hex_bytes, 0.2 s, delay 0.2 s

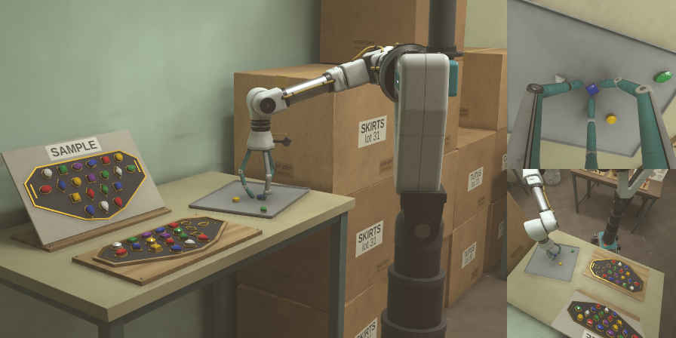R 22 551 1966, 0 100 0, -61 0 -79, 34, tips 0 -23 199, 20 12 200, -20 11 200. Base. Camera 569, 0 23 97, 100 0 0

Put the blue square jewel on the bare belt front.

800800800800800800EDD8008788007947C980086C7BE800800800800
